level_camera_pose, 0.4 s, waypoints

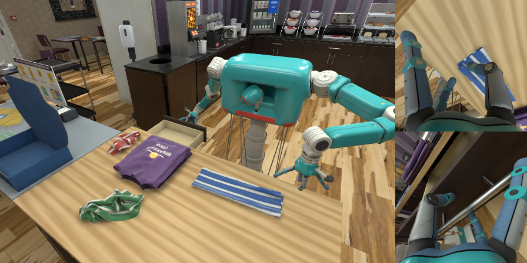R -107 870 1426, -51 30 -81, 17 95 25, 35, tips 0 -24 123, 97 0 107, 0 24 124, -93 0 111. L 390 631 572, 0 100 0, -34 0 -94, 33, tips 0 23 123, 91 0 113, 0 -23 123, -96 0 108. Base. Camera 1590, -1 55 84, 100 2 0
R473718607449530419517595525035t500500500i500500500m500500500r500500500 L597658393500600500466500406033t500500500i500500500m500500500r500500500 B500500500

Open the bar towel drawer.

R478714616453543423523590537035i497500503r498500498 L597658393500600500466500406032t500501500i504500497
